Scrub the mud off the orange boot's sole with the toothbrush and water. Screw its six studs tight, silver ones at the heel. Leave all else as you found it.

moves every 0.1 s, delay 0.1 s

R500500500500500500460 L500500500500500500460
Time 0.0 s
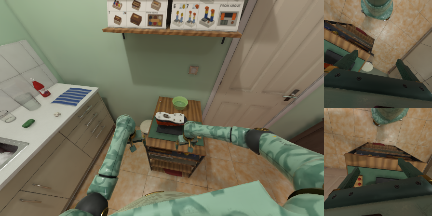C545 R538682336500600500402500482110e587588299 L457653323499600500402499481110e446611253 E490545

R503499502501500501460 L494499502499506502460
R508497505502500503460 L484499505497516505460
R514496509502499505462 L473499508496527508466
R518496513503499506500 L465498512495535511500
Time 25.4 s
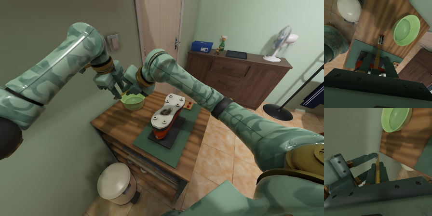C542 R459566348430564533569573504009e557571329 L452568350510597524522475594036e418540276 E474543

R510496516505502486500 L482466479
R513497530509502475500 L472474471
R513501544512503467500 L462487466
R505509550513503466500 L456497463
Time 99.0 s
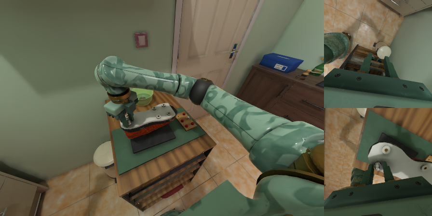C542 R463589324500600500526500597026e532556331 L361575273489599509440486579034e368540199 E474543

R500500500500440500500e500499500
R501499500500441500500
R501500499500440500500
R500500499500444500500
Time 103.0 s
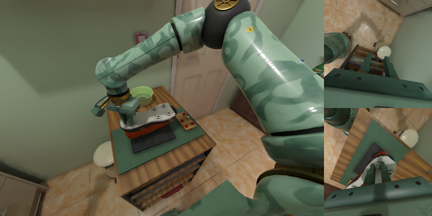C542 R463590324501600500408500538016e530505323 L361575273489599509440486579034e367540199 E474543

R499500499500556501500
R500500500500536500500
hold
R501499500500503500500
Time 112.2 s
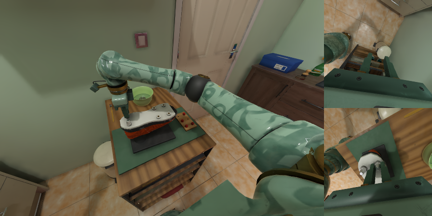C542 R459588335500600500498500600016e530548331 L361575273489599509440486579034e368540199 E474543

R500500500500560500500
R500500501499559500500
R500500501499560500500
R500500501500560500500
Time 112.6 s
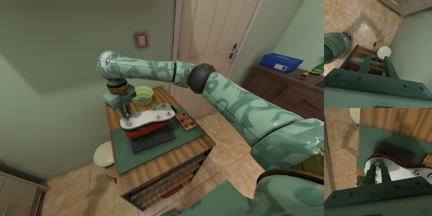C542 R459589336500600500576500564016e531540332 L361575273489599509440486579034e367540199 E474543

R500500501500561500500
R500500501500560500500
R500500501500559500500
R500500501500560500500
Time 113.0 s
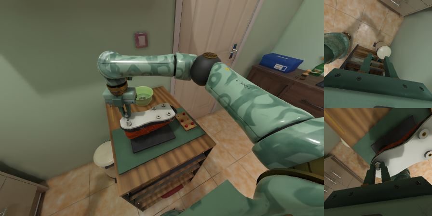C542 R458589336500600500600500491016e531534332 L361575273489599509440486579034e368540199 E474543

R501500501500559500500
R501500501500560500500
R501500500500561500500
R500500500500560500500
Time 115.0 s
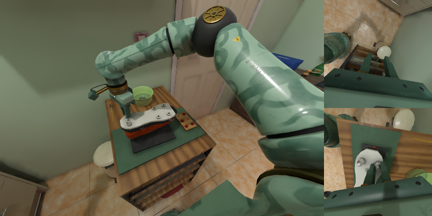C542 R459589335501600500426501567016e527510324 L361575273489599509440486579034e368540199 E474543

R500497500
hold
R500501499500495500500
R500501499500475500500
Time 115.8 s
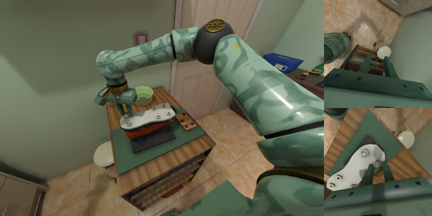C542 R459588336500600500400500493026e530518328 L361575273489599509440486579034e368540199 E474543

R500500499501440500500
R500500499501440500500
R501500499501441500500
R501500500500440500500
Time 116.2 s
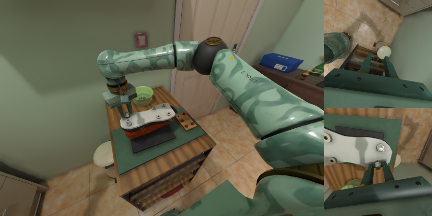C542 R459588336500600500443500418026e531526331 L361575273489599509440486579034e368540199 E474543

R500500500500440499500
R500500500501440500500
R500500499501441500500
R501500500501440500500
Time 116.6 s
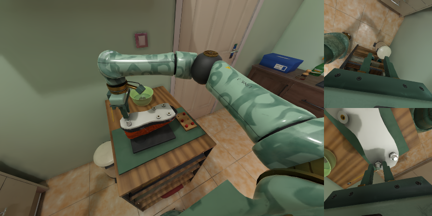C542 R459588336500600500528500404026e532534332 L361575273489599509440486579034e368540199 E474543

R500500499500439500500
R501500499500440500500
R500500500501441500500
R500500500501440500500
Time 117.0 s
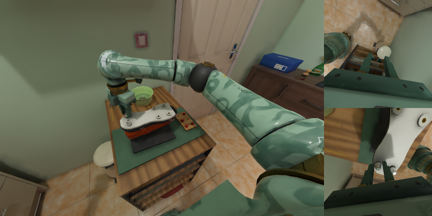C542 R459588336500600500588500453026e531540332 L361575273489599509440486579034e368540199 E474543

R501500499501440500500
R501500499500439500500
R500499500500441500500
R500500500501440500500
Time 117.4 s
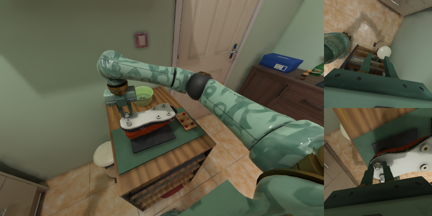C542 R459588336500600500592500539026e530548331 L361575273489599509440486579034e368540199 E474543

R500500499501440500500
R500500499500440500500
R500500500500440500500e497508498
R501500500501441500500
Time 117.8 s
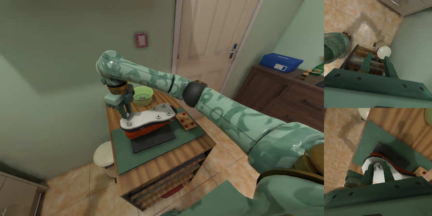C542 R459588336500600500515500599026e528555329 L361575273489599509440486579034e368540199 E474543

R501499500501440500500
R500499499500440500500
R500500499500445500500
R500500500500464500500
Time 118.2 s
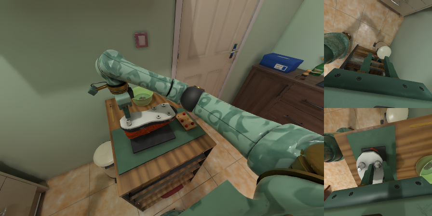C542 R459588336500600500442500581026e526559328 L361575273489599509440486579034e368540199 E474543

R501500500500487500474
hold
hold
hold
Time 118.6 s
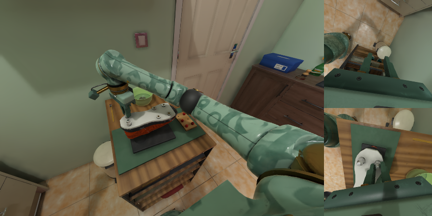C542 R459588336500600500426500567016e525561327 L361575273489599509440486579034e368540199 E474543

hold
hold
R500500499500525500500
R500500499500550500500
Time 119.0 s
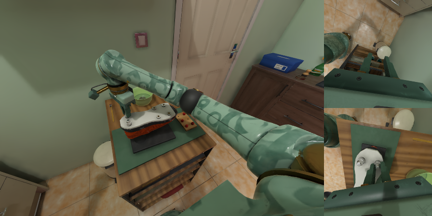C542 R459588336500600500437500577016e526560328 L361575273489599509440486579034e368540199 E474543

R500500500500559500500
R500500500500560500500e505483505
R499500500500559500500
R499500500500560500500
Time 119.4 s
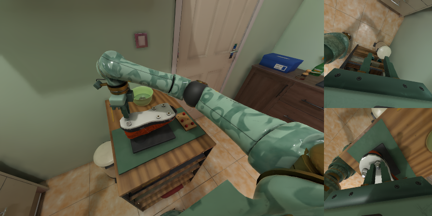C542 R459589336500600500509500600016e528555330 L361575273489599509440486579034e367540199 E474543

R499500501500561500500
R499500501499560500500
R499500501499561500500
R500500502500560500500
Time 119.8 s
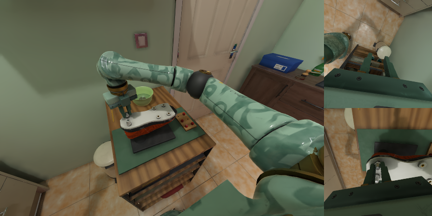C542 R459589335500600500584500555016e530546332 L361575273489599509440486579034e367540199 E474543

R500500502500560500500
R500500502500561500500
R500500502500560500500
R501500502500559500500
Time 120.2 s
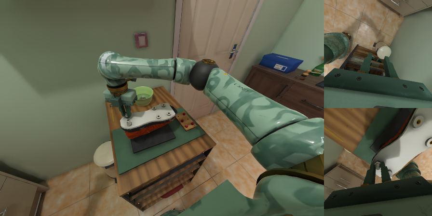C542 R458589335500600500591500459016e531536332 L361575273489599509440486579034e367540199 E474543

R501500502500560500500
R501500502500561499500
R501500501500560499500
R502500501500561500500
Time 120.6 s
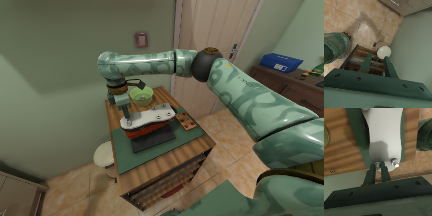C542 R458589336500600500535500406016e531531332 L361575273489599509440486579034e368540199 E474543

R502500501500560500500
R502500500499560499500
R502500500499560500500
R502500499499560500500
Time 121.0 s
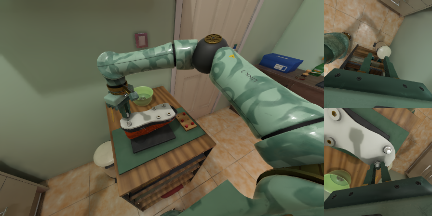C542 R458589336500600500440500420016e530521329 L361575273489599509440486579034e368540199 E474543

R502500499499560499500
R501500499499560499500
R501500499499560500500
R501500499500560500500e496492496
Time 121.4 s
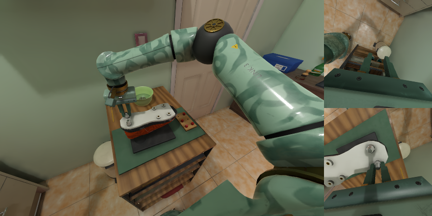C542 R458589336500600500401500487016e528515327 L361575273489599509440486579034e368540199 E474543

R500500499500560500500e499498499
R500500499499556500500
R500500499499535500500
R499500499500512500510
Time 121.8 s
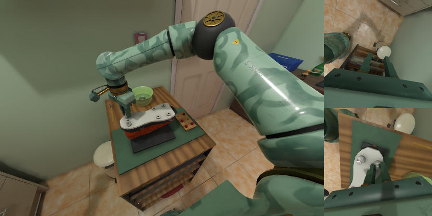C542 R459589336500600500425500566016e527511325 L361575273489599509440486579034e367540199 E474543

R499500499500502500500
hold
hold
R501499499500475500500
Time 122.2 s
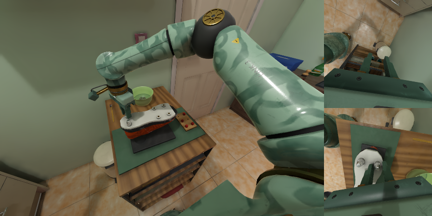C542 R458589336500600500426500568026e527511325 L361575273489599509440486579034e368540199 E474543

R501499499500450500500
R501500500500440500500
R500500500501440500500
R500500500501440500500
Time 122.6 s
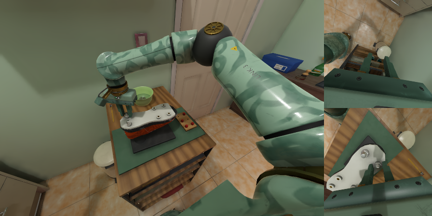C542 R459589336500600500400500505026e529517328 L361575273489599509440486579034e368540199 E474543

R500500500500439500500
R501500500500439500500
R501499500500440500500
R501499500500440500500
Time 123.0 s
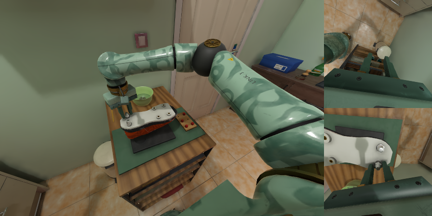C542 R459589336500600500434500425026e531525330 L361575273489599509440486579034e368540199 E474543

R500500500501440500500
R500500499501441500500
R501500499501440500500
R501500500500439500500
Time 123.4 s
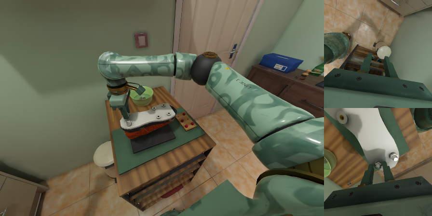C542 R459589336500600500518500402026e531533332 L361575273489599509440486579034e368540199 E474543

R500500500500441500500
R500500500501441500500
R500500499501440500500
R500499499500439500500
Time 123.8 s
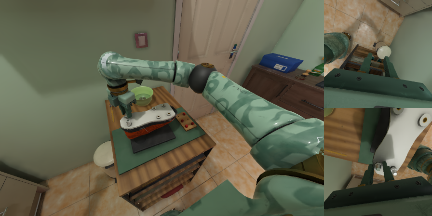C542 R459589336500600500593500462026e531543332 L361575273489599509440486579034e368540199 E474543

R501499500500440500500
R501500500501440500500
R500500499501440500500
R500500499500440500500
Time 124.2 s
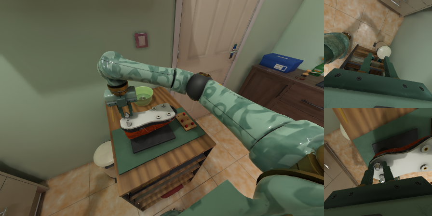C542 R459589336500600500587500550026e529550331 L361575273489599509440486579034e368540199 E474543

R500500500500440500500
R500500500501441500500
R500500499501441500500e498507499
R501499499500440500500
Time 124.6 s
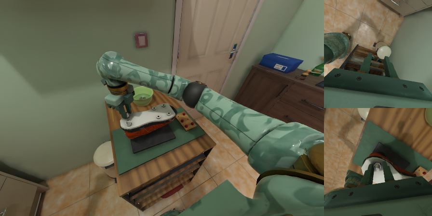C542 R458589336500600500516500599026e528555329 L361575273489599509440486579034e368540199 E474543

R501499500500440500500
R500500500500439500500
R500500499500445500500
R500500499501465500500
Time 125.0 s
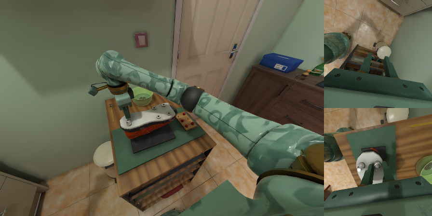C542 R459589336500600500434500575026e526560327 L361575273489599509440486579034e368540199 E474543

R501500500501487500474
R501499500500498500500
hold
hold
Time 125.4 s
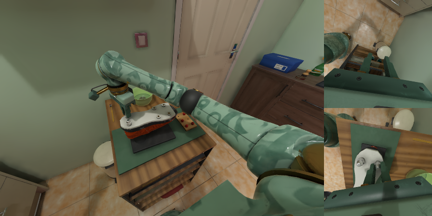C542 R459589336500600500426500567016e525561327 L361575273489599509440486579034e368540199 E474543

hold
hold
R500499500500525500500
R500499500500550500500
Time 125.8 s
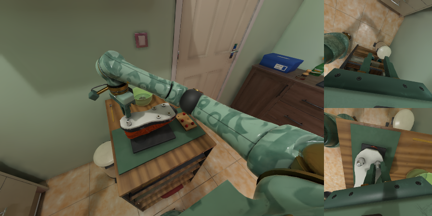C542 R459589336500600500429500570016e525561327 L361575273489599509440486579034e368540199 E474543

R500499500500560500500
R500499500500560500500e506484505
R500499500500559500500
R500499500500560500500
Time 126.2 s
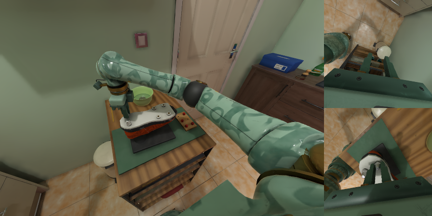C542 R459589335500600500519500598016e528553330 L361575273489599509440486579034e367540199 E474543

R500499501500561500500
R500499501500560500500
R500499501500561500500
R500499501500561500500
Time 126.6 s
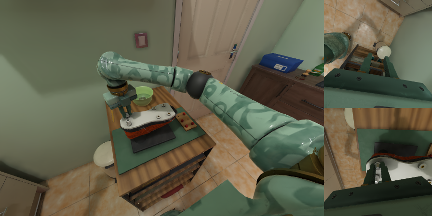C542 R459589335500600500583500556016e530547332 L361575273489599509440486579034e367540199 E474543

R500499501500559500500
R500499501500560500500
R500499501500561500500
R501499501500560500500
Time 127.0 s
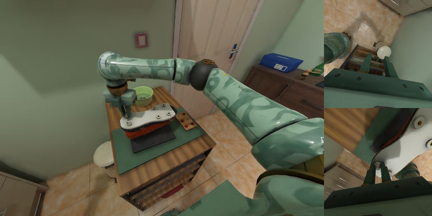C542 R458589335500600500596500470016e531539332 L361575273489599509440486579034e368540199 E474543

R501499501500560500500
R501499501500560500500
R501499501500560500500
R501499501500560500500
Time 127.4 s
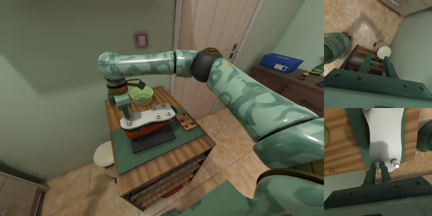C542 R458589335500600500526500404016e531529331 L361575273489599509440486579034e368540199 E474543

R501499500500560500500
R501500500500560500500
R501500500499560500500
R501500500499560500500
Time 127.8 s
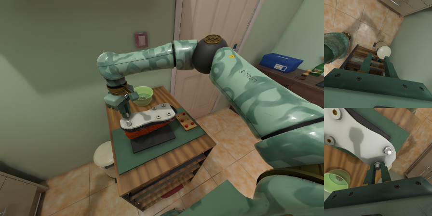C542 R458589336500600500441500419016e530521329 L361575273489599509440486579034e368540199 E474543

R501500499500559500500
R501500499500560500500
R501500499499560500500
R501500499499560500500e496490495
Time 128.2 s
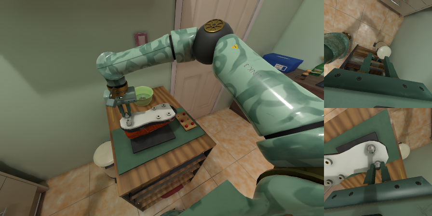C542 R459589336500600500401500484016e528515327 L361575273489599509440486579034e368540199 E474543

R500500499500560500500e498497498
R500500499500560500500
R500500499499560500500
R500500499499556500500
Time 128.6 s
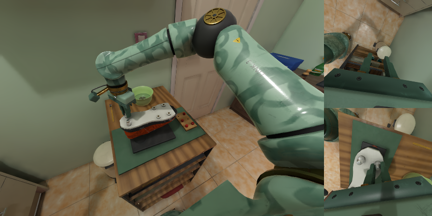C542 R459589335500600500425500566016e527511325 L361575273489599509440486579034e367540199 E474543

R500500500500537500500
R500499500
hold
R500499500500501500500
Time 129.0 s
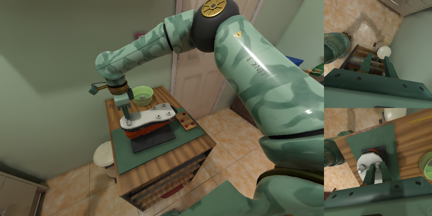C542 R459589335500600500459500591018e525507322 L361575273489599509440486579034e368540199 E474543

R500499500500501500510
R500499500500501500508
hold
hold
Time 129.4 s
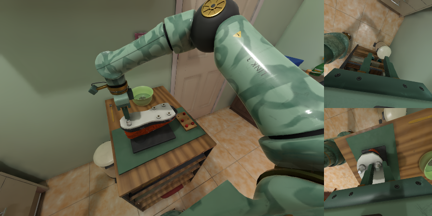C542 R459589335500600500460500592026e525507322 L361575273489599509440486579034e368540199 E474543

hold
hold
R505486500500484500510
R512474502501469500500
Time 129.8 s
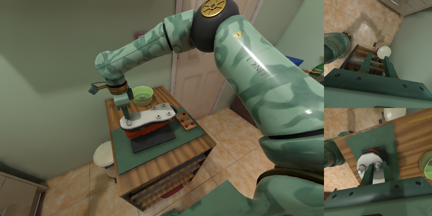C542 R459587335501600500452501588031e526506322 L361575273489599509440486579034e368540199 E474543

R530478506501463501500
R547490510500462500500
R557496512499462500500
R559498512499462500500
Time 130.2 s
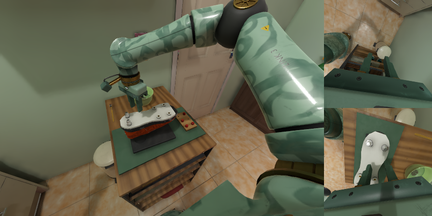C542 R473581339500600501416499555036e540506326 L361575273489599509440486579034e368540199 E474543

R559499512500463499500
R559500512500462499500
R559500512500463499500
R560500513500463499500
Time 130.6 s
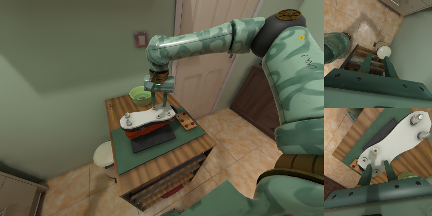C542 R502580345499600500400499495036e572514329 L361575273489599509440486579034e368540199 E474543

R558504512500463499500
R557510512500462499500
R551522511500463499500
R545535509500463499500
